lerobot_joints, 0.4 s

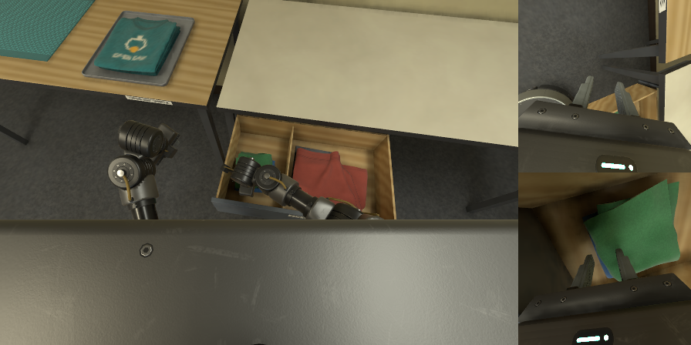R joints 18 -4 -54 71 -13 -80 -13, 416 32 62, 18 -3 -98, 97 -17 18, 40. L joints 3 -5 14 118 -33 -95 72, 478 287 238, 42 7 -91, 75 -58 30, 40. Torso joints 815. Base. Head 0 66. Camera 110 0 867, 41 0 -91, 0 -100 0
{"right_j1.pos": 17.6, "right_j2.pos": -4.2, "right_j3.pos": -54.0, "right_j4.pos": 71.0, "right_j5.pos": -13.2, "right_j6.pos": -80.0, "right_j7.pos": -13.3, "right_grip.pos": 36, "left_j1.pos": 2.7, "left_j2.pos": -4.9, "left_j3.pos": 14.2, "left_j4.pos": 118.2, "left_j5.pos": -32.5, "left_j6.pos": -95.5, "left_j7.pos": 71.7, "left_grip.pos": 36, "t1.pos": 815.3, "forward.pos": 0.0, "left.pos": 0.0, "turn_left.pos": 0.0, "pan.pos": 0.0, "tilt.pos": 66.0}

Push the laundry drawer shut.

{"right_j1.pos": 16.4, "right_j2.pos": -2.1, "right_j3.pos": -54.2, "right_j4.pos": 82.3, "right_j5.pos": -13.7, "right_j6.pos": -86.9, "right_j7.pos": -12.3, "right_grip.pos": 36, "left_j1.pos": 2.7, "left_j2.pos": -4.9, "left_j3.pos": 14.2, "left_j4.pos": 118.2, "left_j5.pos": -32.5, "left_j6.pos": -95.5, "left_j7.pos": 71.7, "left_grip.pos": 36, "t1.pos": 815.3, "forward.pos": 0.0, "left.pos": 0.0, "turn_left.pos": 0.0, "pan.pos": 0.1, "tilt.pos": 65.9}
